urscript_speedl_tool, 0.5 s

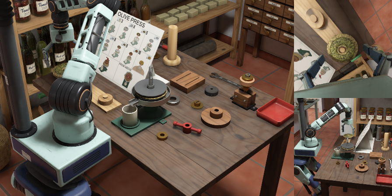R -361 990 1737, 0 100 0, -96 0 -29, 138. Base. Camera 1059, 0 56 83, 100 0 0

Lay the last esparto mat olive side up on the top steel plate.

speedl(in_tool([-0.001, -0.001, 0.016, 0.00, -0.01, 0.00]), a=5)
rq_move(0)
set_base([0.000, 0.000, 0.000])
